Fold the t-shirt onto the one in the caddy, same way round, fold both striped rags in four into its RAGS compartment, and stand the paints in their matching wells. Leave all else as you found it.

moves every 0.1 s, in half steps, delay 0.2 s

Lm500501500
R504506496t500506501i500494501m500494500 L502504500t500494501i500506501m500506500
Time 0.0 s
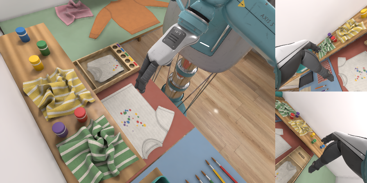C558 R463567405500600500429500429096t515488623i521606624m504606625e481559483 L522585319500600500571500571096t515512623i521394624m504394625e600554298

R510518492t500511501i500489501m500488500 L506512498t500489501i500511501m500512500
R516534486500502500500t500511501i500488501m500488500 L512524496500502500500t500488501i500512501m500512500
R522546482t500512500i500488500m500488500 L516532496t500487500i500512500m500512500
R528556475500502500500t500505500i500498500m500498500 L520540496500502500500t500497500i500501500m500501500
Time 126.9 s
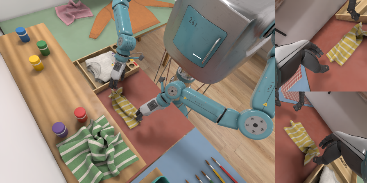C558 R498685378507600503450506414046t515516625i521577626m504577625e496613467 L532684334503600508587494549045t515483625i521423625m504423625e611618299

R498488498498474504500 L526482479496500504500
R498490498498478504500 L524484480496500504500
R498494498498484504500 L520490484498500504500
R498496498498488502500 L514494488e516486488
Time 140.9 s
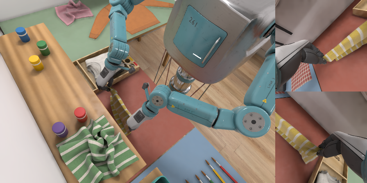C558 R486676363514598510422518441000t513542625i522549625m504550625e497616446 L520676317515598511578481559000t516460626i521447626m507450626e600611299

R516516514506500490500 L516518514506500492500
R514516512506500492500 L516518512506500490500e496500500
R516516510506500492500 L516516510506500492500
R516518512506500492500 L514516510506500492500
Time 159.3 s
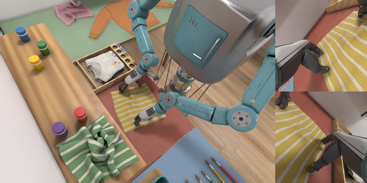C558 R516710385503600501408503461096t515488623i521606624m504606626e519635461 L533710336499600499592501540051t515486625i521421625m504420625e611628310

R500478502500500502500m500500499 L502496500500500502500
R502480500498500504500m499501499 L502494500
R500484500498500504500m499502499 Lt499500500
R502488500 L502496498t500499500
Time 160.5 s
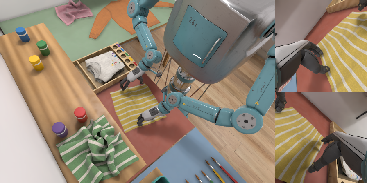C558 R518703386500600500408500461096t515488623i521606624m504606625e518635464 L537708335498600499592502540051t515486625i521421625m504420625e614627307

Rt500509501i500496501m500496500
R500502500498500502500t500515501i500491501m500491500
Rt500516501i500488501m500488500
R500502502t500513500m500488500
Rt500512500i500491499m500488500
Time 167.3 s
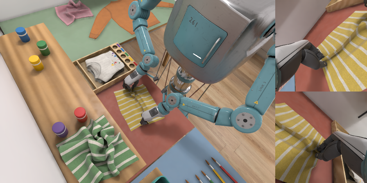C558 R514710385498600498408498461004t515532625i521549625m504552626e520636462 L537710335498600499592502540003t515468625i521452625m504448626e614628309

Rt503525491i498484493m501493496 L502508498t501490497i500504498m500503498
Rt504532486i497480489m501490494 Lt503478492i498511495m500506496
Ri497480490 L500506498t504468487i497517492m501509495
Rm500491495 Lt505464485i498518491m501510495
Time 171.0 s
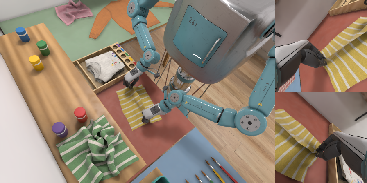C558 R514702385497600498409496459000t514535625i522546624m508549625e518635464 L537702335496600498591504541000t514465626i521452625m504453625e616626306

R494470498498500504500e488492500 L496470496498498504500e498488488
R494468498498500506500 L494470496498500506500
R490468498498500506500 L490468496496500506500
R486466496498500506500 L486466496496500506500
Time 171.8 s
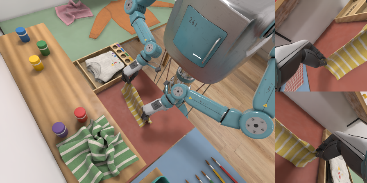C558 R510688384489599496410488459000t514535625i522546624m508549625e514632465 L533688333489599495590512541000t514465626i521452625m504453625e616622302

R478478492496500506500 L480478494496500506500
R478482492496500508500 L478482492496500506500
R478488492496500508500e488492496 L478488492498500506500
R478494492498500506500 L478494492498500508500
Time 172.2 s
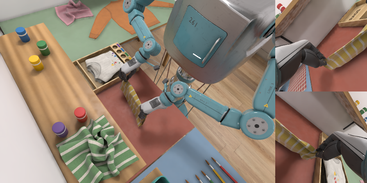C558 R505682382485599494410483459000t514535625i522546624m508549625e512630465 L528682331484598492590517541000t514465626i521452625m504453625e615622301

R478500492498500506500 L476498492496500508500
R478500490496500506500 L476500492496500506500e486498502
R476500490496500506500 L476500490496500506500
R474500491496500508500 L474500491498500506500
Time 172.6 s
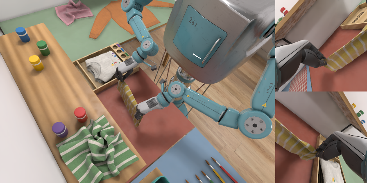C558 R500680380480598492411478460000t514535625i522546624m508549625e510629464 L523680330479597490589523540000t514465626i521452625m504453625e613622302

R472500491496500508500 L474502491498500508500
R472502491498500506500 L472502489496500508500
R470502489498500506500 L472502489496500506500
R470500489496500506500 L470500489496500506500
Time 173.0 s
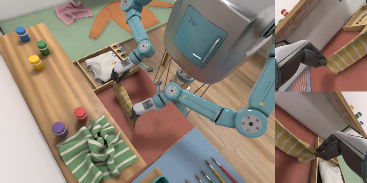C558 R494680378474596489412472460000t514535625i522546624m508549625e510629464 L517680328475596488587528540000t514465626i521452625m504453625e610622303

R470500487496500506500 L470500489498500506500
R468502489496500506500 L468502489498500508500
R470502489496500506500 L470502487498500508500e482498506
R474502489498500506500 L474502489498500506500
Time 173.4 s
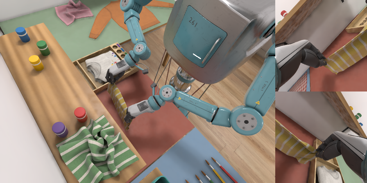C558 R488680375470595487414468461000t514535625i522546624m508549625e509628462 L511681325470594486586533539000t514465626i521452625m504453625e607623305

R478502490498500506500e492494490 L478500490496500504500
R484500494 L484500494
R492500498 L492500498
hold
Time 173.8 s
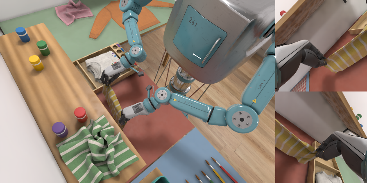C558 R482681373466593486415463462000t514535625i522546624m508549625e508628460 L505681323466593484584537539000t514465626i521452625m504453625e604622307

hold
hold
L500500498
R500500500
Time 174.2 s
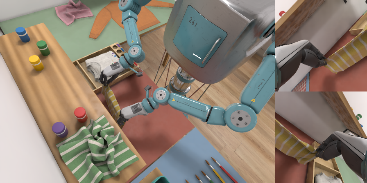C558 R481681373466593485415463462000t514535625i522546624m508549625e507627460 L504681322466593484584538538000t514465626i521452625m504453625e603622307

hold
L500500500
hold
hold
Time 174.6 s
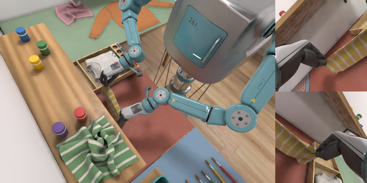C558 R481681373466593485415463462000t514535625i522546624m508549625e507627460 L504681322466593484584538538000t514465626i521452625m504453625e603622307

hold
hold
hold
hold
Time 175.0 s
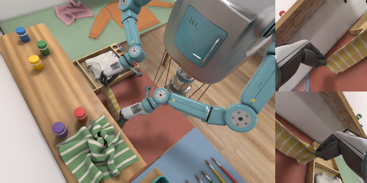C558 R481681373466593485415463462000t514535625i522546624m508549625e507627460 L504681322466593484584538538000t514464626i521452625m504453625e603622307

hold
R502504498 L502504498500500502500
R502508494500500502500 L502508496
R506512492498498502500 L504512494500500502500
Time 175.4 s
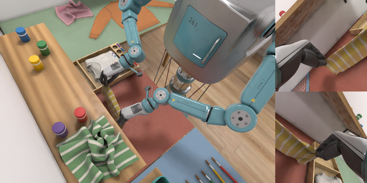C558 R481681373466593485415463462000t514535625i522546624m508549625e507627460 L504681322466593484584538538000t514464626i521452625m504453625e603622307

R508514490498498502500 L506514492
R508518490498500504500 L508516492500500504500
R508518490498500504500 L508518492
R510518494498500502500 L508520494498500502500
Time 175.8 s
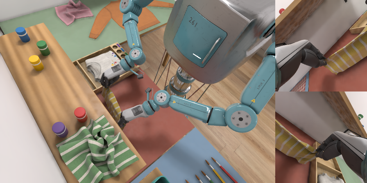C558 R482684371465592484416461462000t514535625i522546624m508549625e509629459 L505684321464592484584539538000t514464626i521452625m504453625e604623307

R510518496498500502500 L508518494498500502500
R510518498 L510518500
R512518502 L512518502500500502500
R516518506500500502500 L514516504
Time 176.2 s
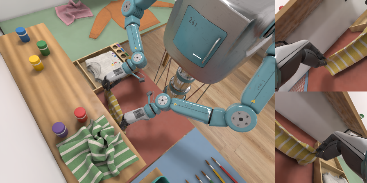C558 R484688369463591483417459462000t514535625i522546624m508549625e511631456 L506688319463591483583541538000t514464626i521452625m504453625e606625308

R518516506 L516516508498500502500
R518516508498500502500 L518516510
R518516510 L520516510500500502500
R518516512 L520516510500500502500
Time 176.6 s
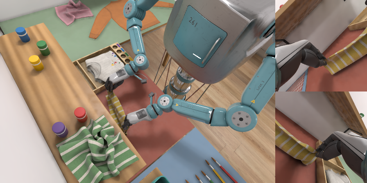C558 R487691370462591483417458462000t514535625i522546624m508549625e514633456 L510691321461591483582542537000t514464626i521452625m504453625e609627310

R520516512500500502500 L520516510e510504502
R520516512 L520516510
R518514510 L518516510500500502500
R518516510498500502500 L518516510
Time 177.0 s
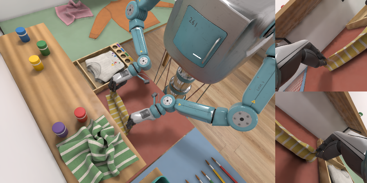C558 R491695373461590482418457462000t514535625i522546624m508549625e516634457 L514695323461590482582543537000t514464626i521452625m504453625e611629311

R518516508e508504500 L518516508498500502500
R518516508 L518516508
R518514506500500502500 L518516508
R518514508 L518514510500500502500
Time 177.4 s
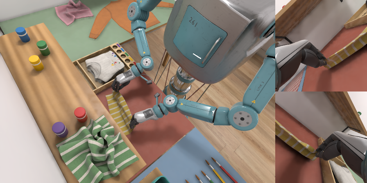C558 R495698375460590481419456463000t514535625i522546624m508549625e519636458 L518698325459589482581545537000t514464626i521452625m504453625e614631312

R518514508500500502500 L518514508
R518516510 L518514508500500502500
R518516508498500502500 L518514508498500502500
R518514508 L518514508
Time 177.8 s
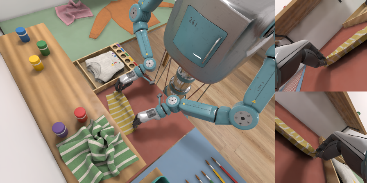C558 R499701376459589481419455463000t514535625i522546624m508549625e521637458 L522701326458589482581546537000t514464626i521452625m504453625e617632314

R520512508 L520514510500500502500
R518512508500500502500 L520514510500500502500
R520512508498500504500 L518512508498500502500
R520512510 L520512508498500502500
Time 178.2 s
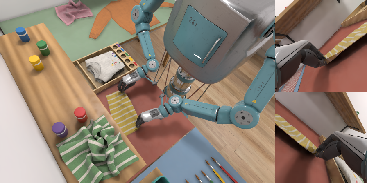C558 R503704378458588480419453463000t514535625i522546624m508549625e524639458 L526704328457588481580547537000t514464626i521452625m504454625e619634315

R518512510500500502500 L520510508498500504500
R518510510500500502500 L518510508e506504502
R518510508498500502500 L516510508500500502500
R514508506498500502500 L512506506500500502500
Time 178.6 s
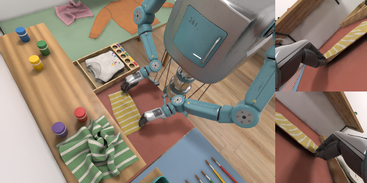C558 R507706380456587480421451464000t514535625i522546624m508549625e527640459 L530706330455587480579549536000t514464626i521452625m504454625e622635317

R508504504 L510506504
R504502502
hold
L500500502
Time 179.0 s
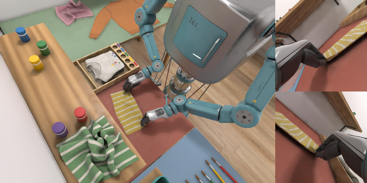C558 R510708381455587479421450464000t514535625i522546624m508549625e529641459 L532708331454587480579550536000t514464626i521452625m504454625e623636317

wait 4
R502500502
R506500504500502500500 L500500500500502500500
R510500504502504498500e502500494 L500500500500506498500
R514500504502506496500 L502500498500508498500
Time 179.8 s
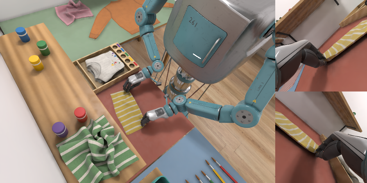C558 R510708381455587479421450464000t514535625i522546624m508548625e529641459 L532708331454587480579550536000t514464626i521452625m504454625e623636317

R514502504502506496500 L502500498500508498500
R516502506502506496500 L502500500500508498500
R518500506502506496500 L500500502502508498500
R518500506502508496500 L502500500502510496500
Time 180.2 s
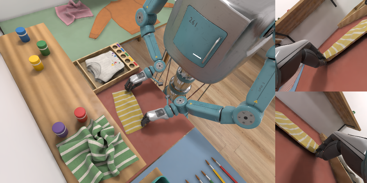C558 R512708382456588482419452467000t514535625i522546624m508548625e531641458 L533708331454587482581549532000t514464626i521452625m504454625e624635316

R518500506502508496500 L502500500502510496500
R516500506502508496500 L502500500500508498500
R516500508502506496500 L500500502500508498500
R516500506502506496500 L500500502500510498500
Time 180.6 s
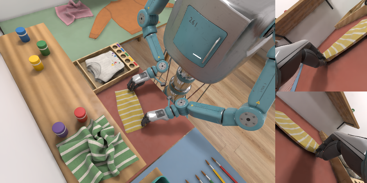C558 R516708383458589485416455470000t514535625i522546624m508548625e533642458 L533708331456588486584547527000t514464626i521452625m504454625e624633313

R516500506502506498500 L500500500502508498500
R516500504500506498500 L502500500502508498500
R512500504500504498500 L502500500500506498500
R506500502500504498500 L500500500500504498500
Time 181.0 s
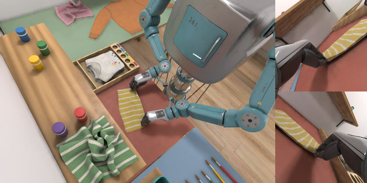C558 R520708385460591488413458474000t514535625i522546624m508548625e536643458 L533708332456589489586545522000t514464626i521452625m504454625e624632312

hold
hold
hold
R502500502t504527489i497487493m497493495 L502500500t504471487i498515492m501505496
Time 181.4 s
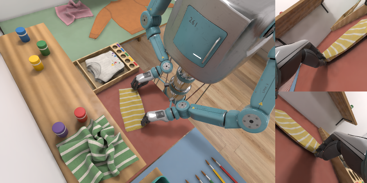C558 R521708385460591489412459476000t514535625i522546624m508548625e537644458 L533708332457590491588544519000t514464626i521452625m504454625e624631310

R504500502t502509496i499506501m497507499 L504498500t502491496i500495501m500489501
R506498502t502487500i501528503m498521501 L504498502t501515500i500476502m499472503
R506498500t502476501i500529502m498531502 L504498502t500525500i500473501m499470502
R506498500t501474501i499528499m499524500 L506498502t500527500i499476499m500480499
Rt500486500i499514498m499514499 L506498500t500515499i500485498m500489498
